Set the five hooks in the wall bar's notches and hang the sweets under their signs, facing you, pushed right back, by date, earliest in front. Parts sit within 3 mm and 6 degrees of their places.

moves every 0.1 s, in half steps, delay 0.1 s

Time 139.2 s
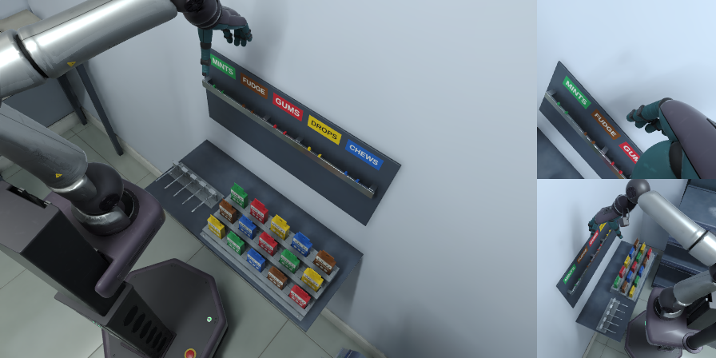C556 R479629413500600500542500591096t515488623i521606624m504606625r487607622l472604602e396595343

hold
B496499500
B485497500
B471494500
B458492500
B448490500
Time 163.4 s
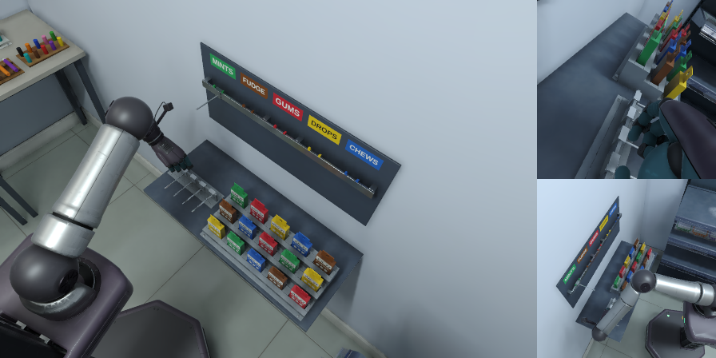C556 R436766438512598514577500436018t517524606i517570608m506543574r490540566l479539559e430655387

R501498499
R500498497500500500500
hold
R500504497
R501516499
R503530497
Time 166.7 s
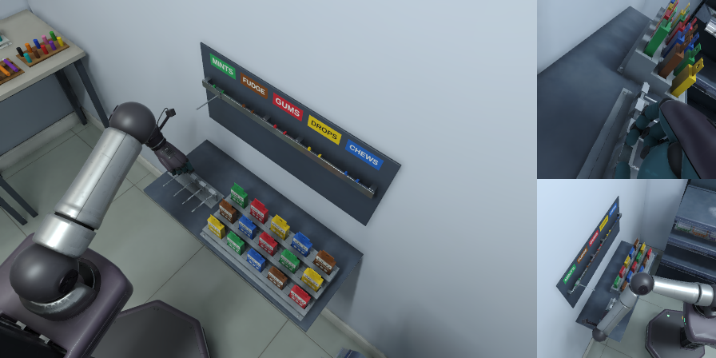C556 R436771438511598514577500436010t517528607i518564608m506543565r491541557l479541552e430660388

R490410484514500489500
R485392478523500481500m500501499r500501499l500501499
R484378474527500477500
R489370471529500475500
R501368469527500477500
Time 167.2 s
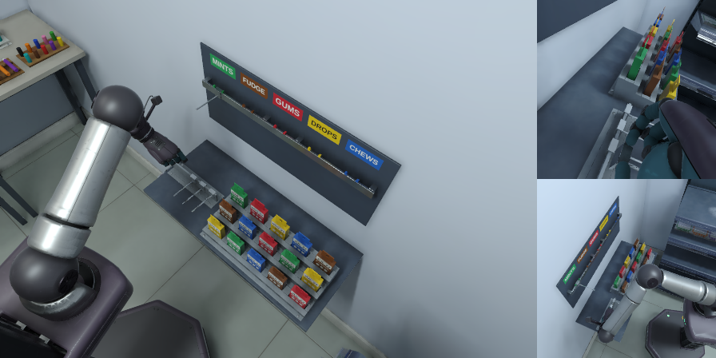C556 R434750435522594526577500436011t517528607i518564608m506545563r490542556l478542551e428643382

R521372467523502481500
R540376464517502486500
R563386462
R579394461
R590400461
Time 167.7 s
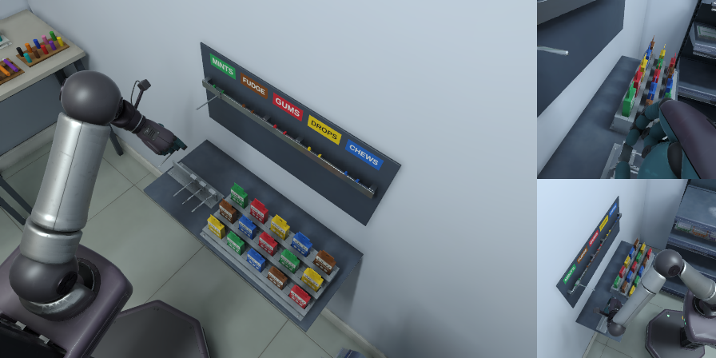C556 R441724429532587538577500436011t517528607i518564608m506545563r490542556l478542551e426622368

R594404460
R597404460
R598406461
R601408473
R605414485
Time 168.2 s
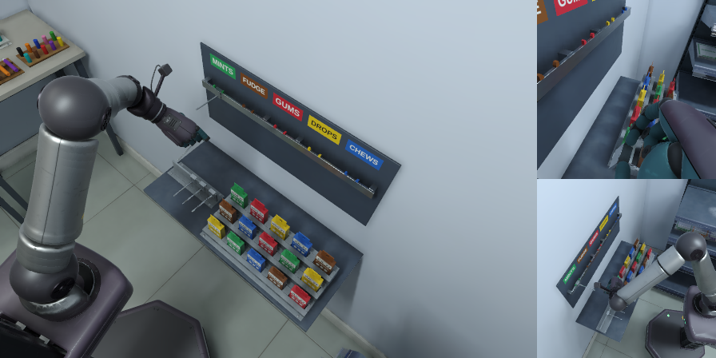C556 R461704422532587538577500436011t517528607i518564608m506545563r490542556l478542551e429608350

R609424512
R609436536
R603454559
R593470571500500497500
R569482564
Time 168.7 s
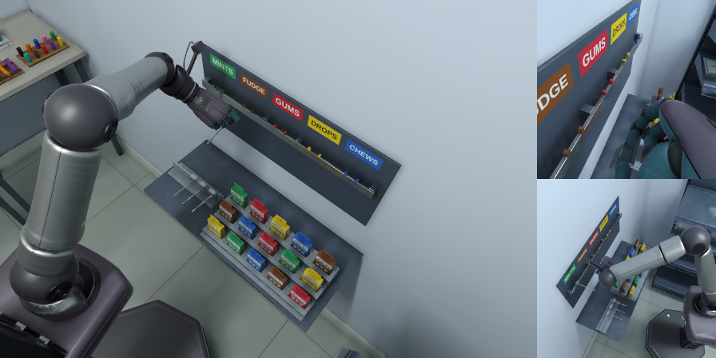C556 R483690428531587538577500436011t517528607i518564608m506545563r490542556l478542551e433607344

R547490549
R525494526
hold
R504498502
hold
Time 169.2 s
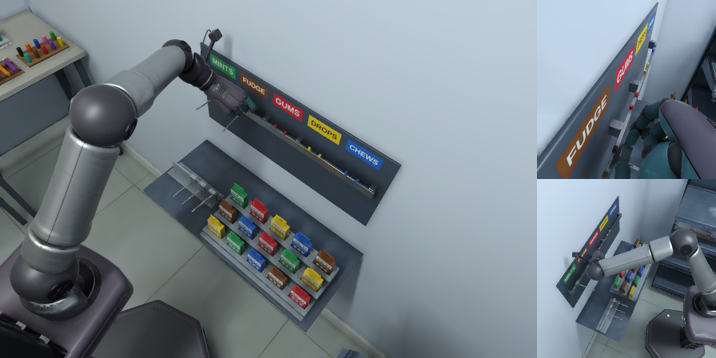C556 R491689436532587538577500436011t517528607i518564608m506545563r490542556l478542551e438614351

hold
hold
R500506500
R501514501
R504518504
R506516506
